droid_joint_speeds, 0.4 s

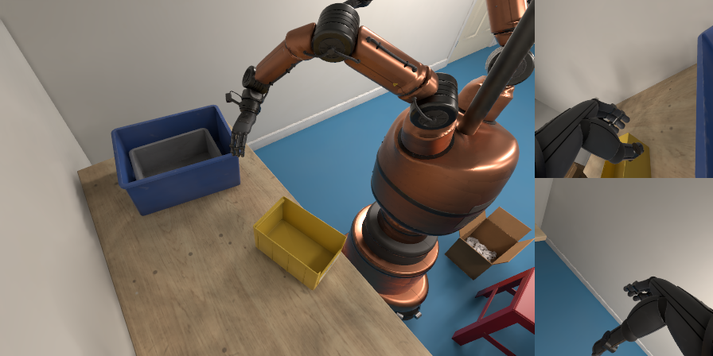R joints -26 34 5 95 119 -41 -113, 539 27 1253, 0 0 -100, 100 0 0, 81, tips 13 -10 103, 18 89 104, 3 90 105, -11 90 102. L joints 41 39 5 89 101 -78 -38, 318 611 1102, -19 25 -95, 65 -69 -31, 36, tips 13 -15 105, 18 -64 105, 3 -64 105, -11 -64 102. Torso joints 291. Camera -309 905 1759, 55 -35 -75, -54 -84 0

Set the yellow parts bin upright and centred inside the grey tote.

[0.00, 0.00, 0.00, 0.00, 0.00, 0.00, 0.00, 0.00, 0.000, 0.000, 0.000, 0.000, 0.000, 0.000, 0.000, 0.000, 0.000, 0.000, 0.000, 0.000, 0.13, 0.04, -0.07, -0.09, 0.37, -0.24, 0.20, 0.55, 0.000, 0.000, 0.000, 0.000, 0.000, 0.000, 0.000, 0.000, 0.000, 0.000, 0.000, 0.000, 0.000]
